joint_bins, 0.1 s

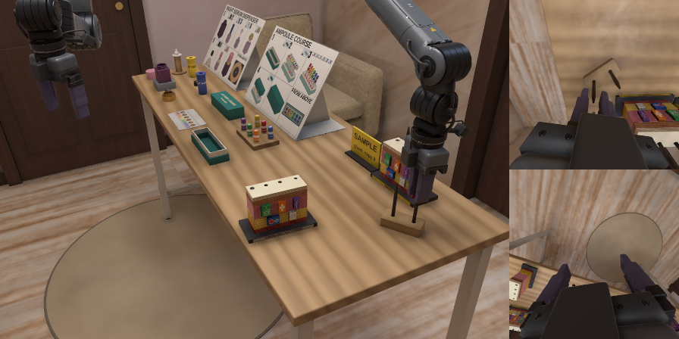R joints 13 -7 -42 100 8 -114 35, 390 43 1110, 0 0 -100, 0 -100 0, 94. L joints -33 59 17 44 -58 -4 -17, 79 755 923, 0 0 -100, -72 -69 0, 22. Torso joints 678. Base. Camera 937 906 1481, -71 -48 -51, -53 84 -5

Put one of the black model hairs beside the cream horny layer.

128 128 128 128 128 128 128 255 139 127 119 117 130 130 123 60 128 128 128 128
